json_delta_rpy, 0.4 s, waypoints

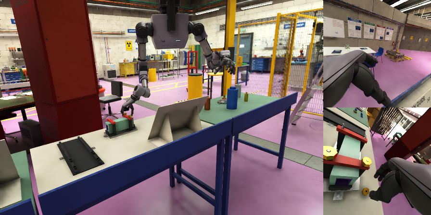R 177 -386 89, -1 0 -100, -2 -100 0, 38, tips 15 20 125, 23 74 125, 5 73 125, -11 40 66, -27 38 59. L 459 262 427, 40 -63 -66, -92 -32 -24, 96, tips 15 12 123, 26 -105 124, 5 -106 125, -16 -106 122, -40 -102 103. Base. Camera 1669 -280 569, -95 11 -28, 12 99 -4

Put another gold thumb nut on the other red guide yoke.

{"right": {"position": {"x": -2.0, "y": 2.2, "z": -71.6}, "rotation": {"roll": 0.3, "pitch": -0.3, "yaw": -2.1}, "thumb": {"thumb_x": 0.3, "thumb_y": -0.2, "thumb_z": 0.0}, "index": {"index_x": -0.4, "index_y": 0.1, "index_z": 0.0}, "middle": {"middle_x": 0.0, "middle_y": 0.1, "middle_z": 0.0}, "ring": {"ring_x": 0.0, "ring_y": 0.0, "ring_z": 0.1}, "little": {"little_x": -0.2, "little_y": -0.1, "little_z": -0.6}}, "left": {"position": {"x": 0.5, "y": 0.2, "z": 0.0}, "thumb": {"thumb_x": -0.1, "thumb_y": -0.1, "thumb_z": 0.0}, "index": {"index_x": 0.0, "index_y": 0.1, "index_z": 0.0}, "middle": {"middle_x": 0.0, "middle_y": 0.1, "middle_z": 0.0}, "little": {"little_x": 0.0, "little_y": 0.1, "little_z": 0.0}}}
